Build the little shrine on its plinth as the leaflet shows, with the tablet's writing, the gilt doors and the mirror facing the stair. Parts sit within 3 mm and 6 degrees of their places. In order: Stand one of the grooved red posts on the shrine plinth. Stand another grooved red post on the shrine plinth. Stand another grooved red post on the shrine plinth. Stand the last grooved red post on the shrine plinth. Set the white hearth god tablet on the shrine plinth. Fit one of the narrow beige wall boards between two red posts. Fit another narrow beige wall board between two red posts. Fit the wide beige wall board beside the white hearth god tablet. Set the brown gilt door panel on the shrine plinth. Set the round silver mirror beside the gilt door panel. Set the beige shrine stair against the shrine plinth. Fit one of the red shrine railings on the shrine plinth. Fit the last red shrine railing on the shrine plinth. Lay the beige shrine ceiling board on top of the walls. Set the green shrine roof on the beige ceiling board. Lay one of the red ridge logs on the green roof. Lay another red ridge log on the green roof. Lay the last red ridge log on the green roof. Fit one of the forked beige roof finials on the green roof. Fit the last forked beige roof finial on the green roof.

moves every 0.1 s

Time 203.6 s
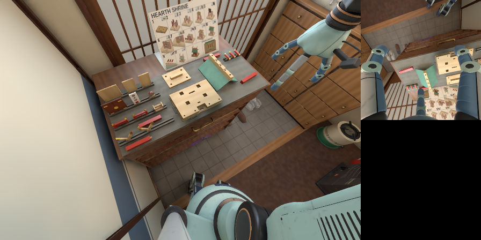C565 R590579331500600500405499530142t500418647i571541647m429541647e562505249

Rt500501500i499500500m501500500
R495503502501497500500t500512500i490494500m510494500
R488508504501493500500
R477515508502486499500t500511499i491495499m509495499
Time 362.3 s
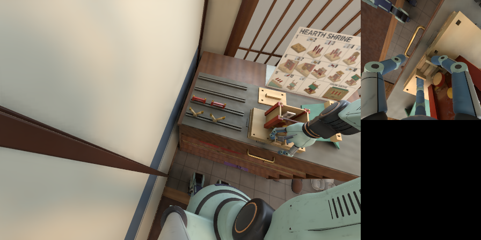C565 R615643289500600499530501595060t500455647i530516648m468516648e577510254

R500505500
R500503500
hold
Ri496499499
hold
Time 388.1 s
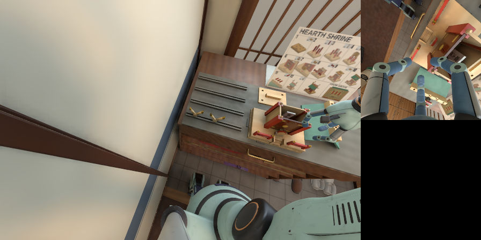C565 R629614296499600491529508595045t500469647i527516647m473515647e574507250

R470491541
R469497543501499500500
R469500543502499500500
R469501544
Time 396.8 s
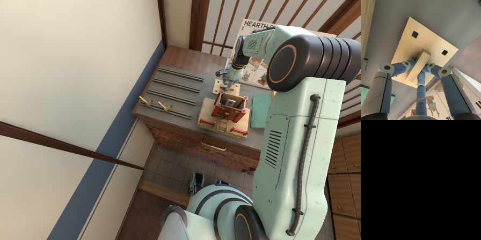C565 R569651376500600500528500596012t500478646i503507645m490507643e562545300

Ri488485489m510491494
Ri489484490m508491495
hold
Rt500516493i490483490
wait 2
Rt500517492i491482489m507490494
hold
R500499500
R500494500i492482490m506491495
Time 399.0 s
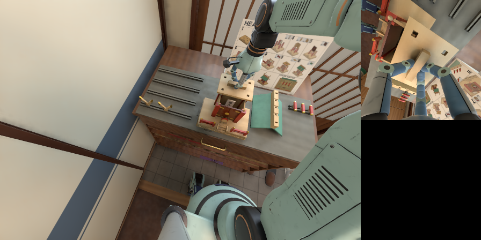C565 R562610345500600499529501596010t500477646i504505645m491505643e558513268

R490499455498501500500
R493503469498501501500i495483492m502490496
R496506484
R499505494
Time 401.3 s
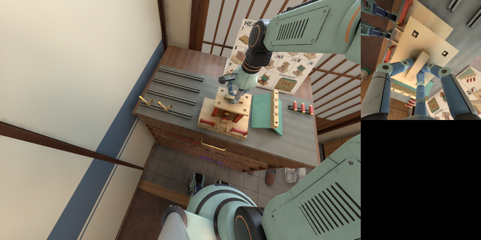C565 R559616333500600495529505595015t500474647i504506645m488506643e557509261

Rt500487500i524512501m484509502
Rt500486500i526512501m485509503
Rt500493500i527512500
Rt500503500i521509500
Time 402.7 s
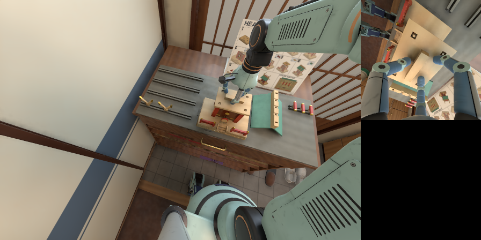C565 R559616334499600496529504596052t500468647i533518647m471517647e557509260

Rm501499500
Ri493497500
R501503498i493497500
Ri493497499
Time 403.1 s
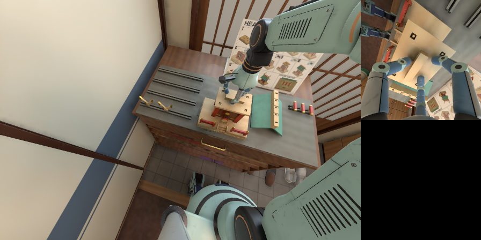C565 R559615334499600496529504596050t500468647i530517648m472516647e557509260

R500503498
hold
R500502498
R500500498i499499500
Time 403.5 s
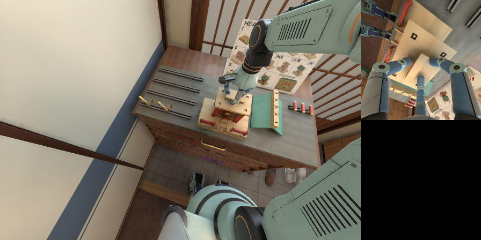C565 R559616333500600496529504596046t500468647i525515647m472516647e557509260

R500494499
R503487501499502500500i502500500
R515484500500511500500i503501500
R527485499500520499500
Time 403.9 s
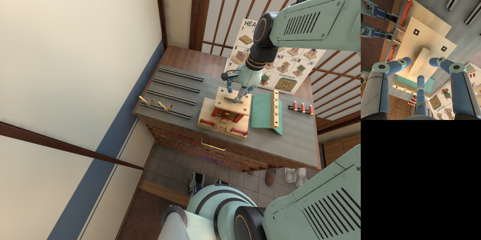C565 R561611333499600495536505593046t500468647i525515647m472516647e558508258

R535491499500526499500i502501500
R537499499501528499500
R538506499501528499500
R537510499500528499500
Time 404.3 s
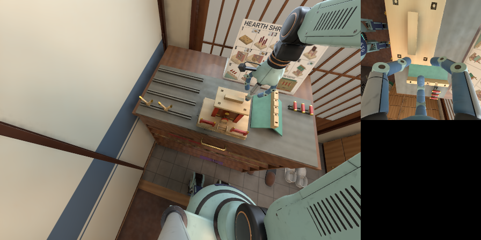C565 R577610332498600496570504571048t500468647i527516647m472516647e562508258

R537514499500528498500
R538517498501528498500
R538517498501528498500
R537517498501528499500
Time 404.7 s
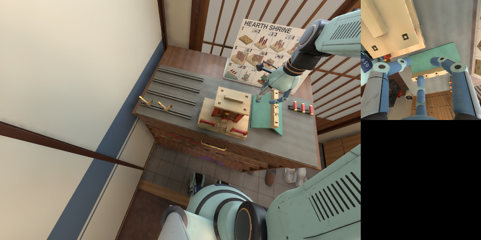C565 R594617332499600497594502535048t500468647i527516647m472516647e567511262

R537518499501528499500
R537518499501528498500
R536518499501527498500
R535517498501526499500
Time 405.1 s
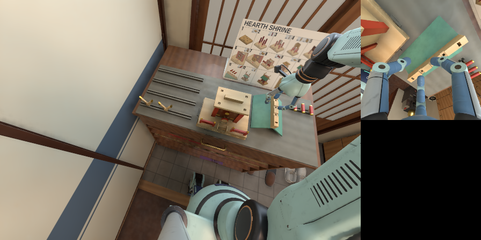C565 R610625331499600499600501493048t500468647i527516647m472516647e575516267

R527512499501520499500
R517508499500513499500
R508504499500507499500
hold
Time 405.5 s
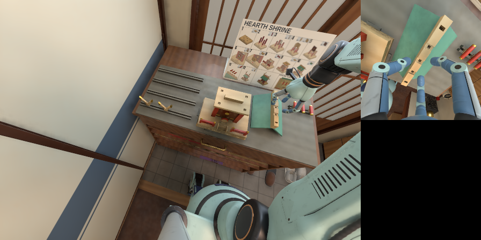C565 R619629331499600500596500471048t500468647i527516647m472516647e579519269

hold
hold
hold
R501505501
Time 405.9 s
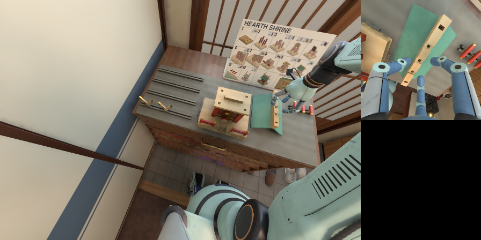C565 R619629331500600500596500471048t500468647i527516647m472516647e579519269

R502510501501500500500
R502516501
R500519500
R500516500
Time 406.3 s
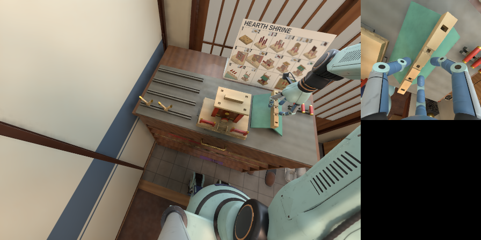C565 R619636331500600500596500471048t500468647i527516647m472516647e581521272

R500510500
R500505500
hold
hold
Rt500506500i496498500m505497500
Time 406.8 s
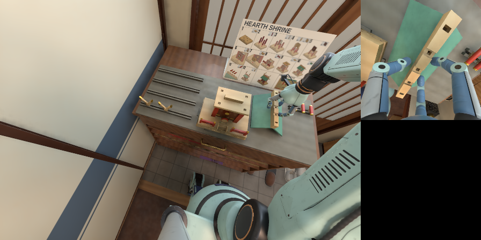C565 R620638331500600501596500471048t500468647i527516647m472516647e582522273

hold
Rt500506500i496498500m505497500
Rt500506500i496497500m505497500
Rt500506500i496497500m505497500
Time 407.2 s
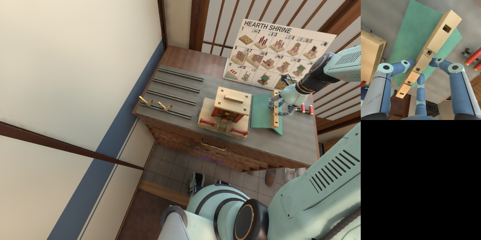C565 R620638331500600501596500471034t500476647i522513647m478512647e582522273

Rt500506500i496497500m505497500
Rt500500499i495498500m505497500
Rt500500499i495498500m501500500
Ri495497500
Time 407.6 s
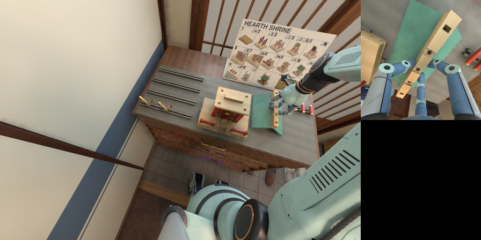C565 R620638331500600501596500471027t500476647i518511647m482511647e582522273

Ri495497500
Ri495497500
Ri495496500
Ri494495499
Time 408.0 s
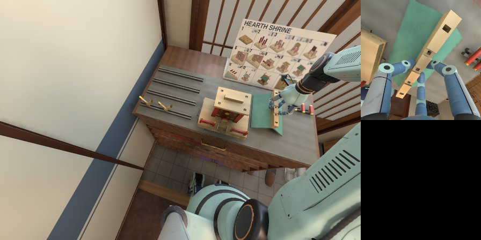C565 R620638331500600501596500470025t500476647i514510648m482511647e582522273

Ri494495499
Rt500507498i492493495m508495497
Rt500513495i486489490m515491492
Rt500518492i481486485m520488488
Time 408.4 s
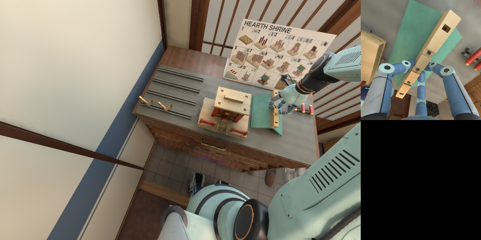C565 R620638331500600500596500470015t500477647i507508645m490509644e582522273

Ri485486488m514490491
R500500500t500520491i490486492m507490495
Rt500518492i491486492m511490493
hold
R500499500
R500493500i492485492
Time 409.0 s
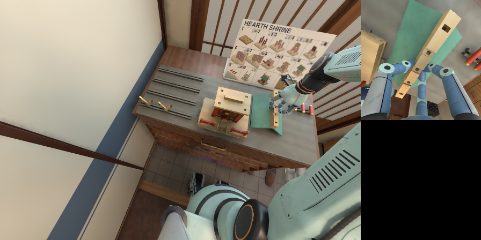C565 R619638331500600500596501471012t500477647i505507644m493508643e582522273

R499484500500499499500i486487489
R495472499500496499500
R489462500500493500500
R485456500500489501500
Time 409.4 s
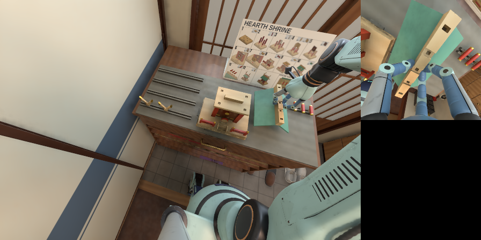C565 R616624331500600501598500478012t500477647i505507644m493507643e578517268

R482452500499487501500
R481450501499486501500
R481450501499485501500
R479454500499484501500
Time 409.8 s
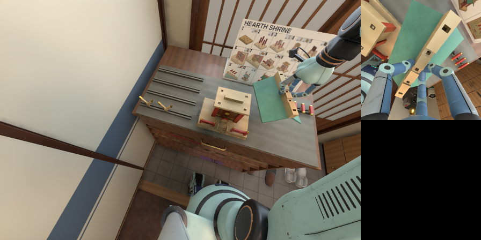C565 R608603331500600500600500500012t500477647i505507644m493507643e571511260

R475458501499482501500
R470470502499477501500
R465483502499473501500
R462492502499472501500
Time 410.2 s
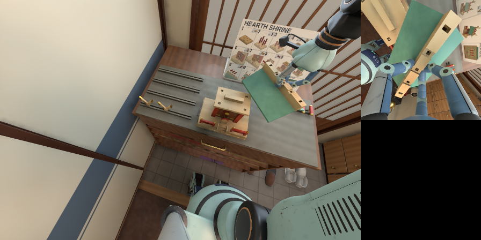C565 R594592332499600499594501535012t500477647i505507644m493507643e565507254

R462497501499471501500
R461500501500471501500
R462501502500472502500
R462502502499472502500
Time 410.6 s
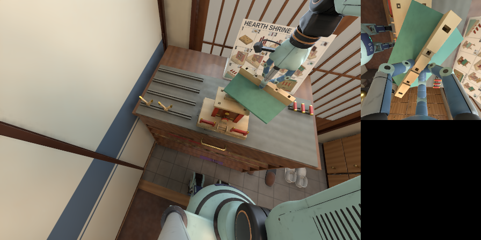C565 R577592333499600498570502572012t500477647i505507644m493507643e560506252

R462504502499471501500
R463505502500472501500
R465505502500475501500
R475507501499482501500
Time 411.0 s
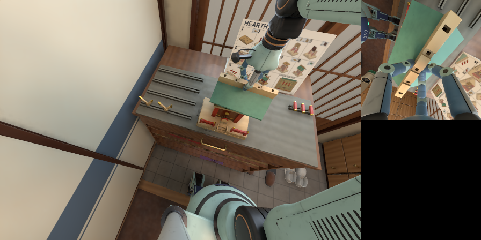C565 R561594333500600497536503593012t500477647i505507644m493507643e557505251

R486508500499490501500
R495505500500496501500
hold
hold
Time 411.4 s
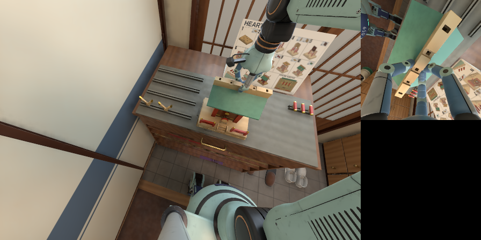C565 R559596333499600497530504595012t500477647i504507644m493507643e557506252

hold
hold
R500502500
R500504500500499500500
R500504500499499500500
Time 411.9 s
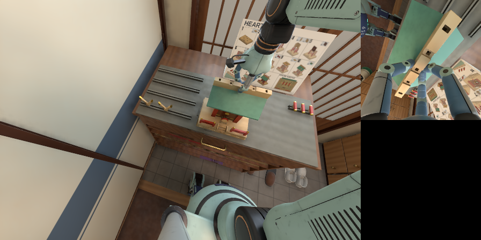C565 R559598333499600496530504595012t500477647i505507644m493507643e557506253

R500504500499499500500
R500505500
R500506500
R499509499
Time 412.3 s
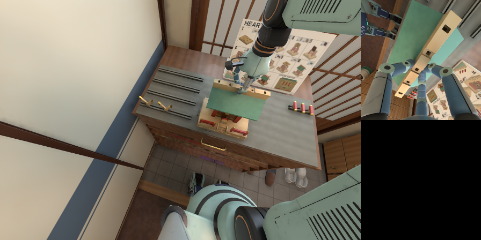C565 R559600333499600496529504596012t500477647i504507644m493507643e557506254

R499511499
R500510500
R500508500
R500505500
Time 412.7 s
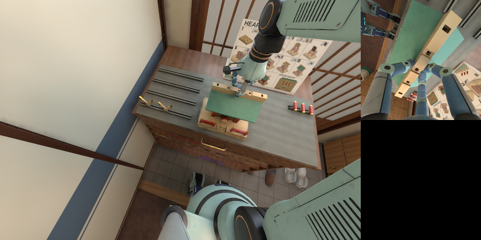C565 R559604333499600496529504596012t500477647i504507644m493507643e557507255

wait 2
Rt500510496i493493495m505495496
Rt500501500i499500500m501500500
Rt500498500i502501500m498501500
Rt500496500i504502500m497502500
Rt500490499i515507500m488505501
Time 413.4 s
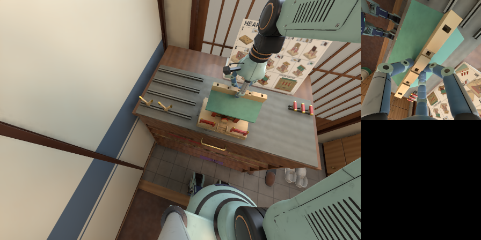C565 R559605333499600496529504596018t500473647i507509644m491509643e557507255

Rt500489499i517506501m486505502
Rt500496500i515505502m487505503
Rt500503500i509502502m492503502
Ri505501501m495502501
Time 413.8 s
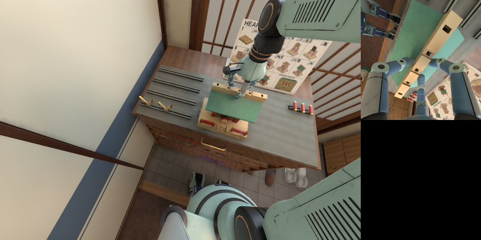C565 R559605333499600496529504596042t500468647i524515646m477514646e557507256

Rm497501501
hold
hold
R500500499
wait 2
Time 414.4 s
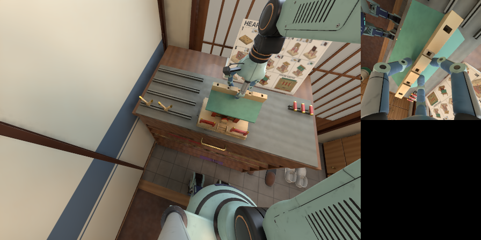C565 R559605333499600496529504596044t500470647i525515646m474515647e557507255

R500499500
hold
hold
R500496500
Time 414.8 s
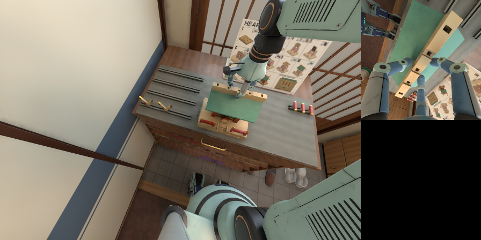C565 R559604333499600496529504596044t500470647i525515646m474515647e557507255

R500489500
R506482501500503500500
R518475502500508500500
R532478503500515499500
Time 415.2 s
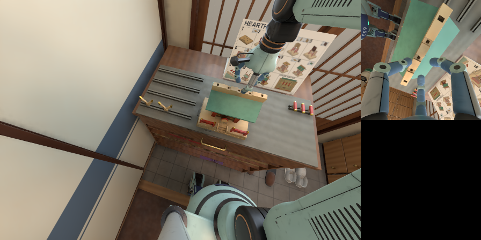C565 R564595334499600496537504593044t500470647i525515646m474515647e558506253

R543490503500520499500
R550499504500523499500
R552502504500524499500
R551508504500524499500
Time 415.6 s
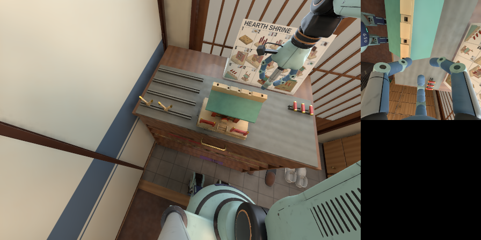C565 R583594335498600496563504577044t500470647i525515646m474515647e562508256

R546518504500522499500
R544526504500521498500
R544529503501520498500
R542529503501519498500
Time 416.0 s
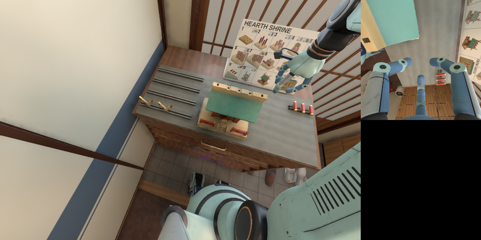C565 R605606337498600497587503550044t500470647i525515646m474515647e570512263

R543530503501520499500
R543530504501520499500
R543530504501520498500
R542530503500520498500
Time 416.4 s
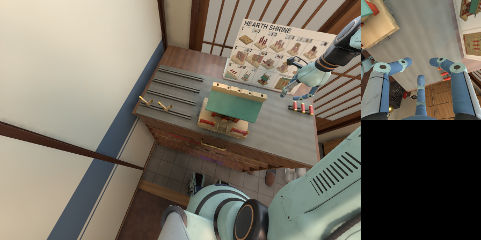C565 R624619338498600498598502522044t500470647i525515646m474515647e580520271

R542529503500519499500
R543530504501520499500
R542529504501520498500
R541529503501519498500
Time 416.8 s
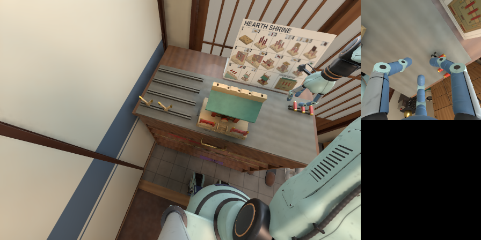C565 R643632340499600499600501491044t500470647i525515646m474515647e592532278

R541529503501519498500
R535525503501516499500
R524519502501511499500
R513511501501506499500
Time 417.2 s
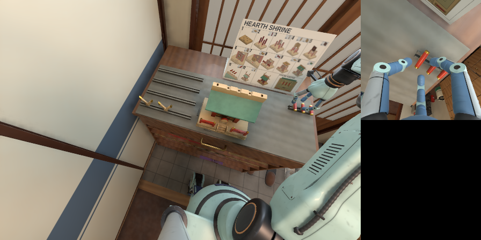C565 R656642341499600499596501471044t500470647i525515646m474515647e602543281

hold
R501501500
hold
hold
hold
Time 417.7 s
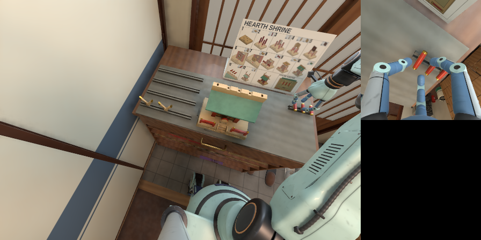C565 R657642341500600500595500470044t500470647i525515646m474515647e603544282

R501507501t500504500i497498500m503498500
R502514501501500500500t500504498i495497498m505496498
R502516501t500503500i497498500m503498500
R500513500t500505499i494496498m507496498
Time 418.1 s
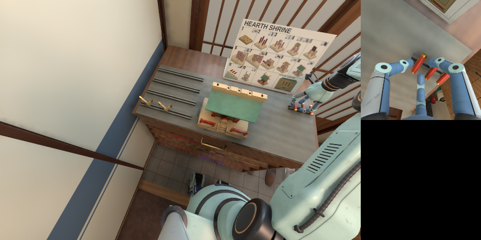C565 R657646341500600501595501470036t500474646i522513646m477513646e604547282

R500507500t500500501i501500501m500500501
R500503500t500504499i494496498m507496498
Rt500498501i502501501m497502501
Ri502501501
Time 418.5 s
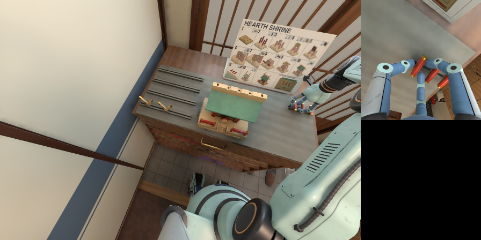C565 R657649341500600501595500470028t500476646i519511645m482510645e604548283

Rt500503501i499499502m502499502
Rm503498501
Rt500505500i496498500m504497500
Rt500505500i495497500m505497500
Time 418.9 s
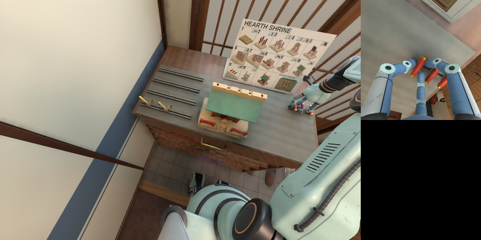C565 R657649341500600501595500470026t500479647i518510647m482510647e604548283

Rt500505500i495497500m505497500
Rt500505500i495497500m505497500
Rt500501499i499499499m502499499
Rt500507496i492495495m508495495
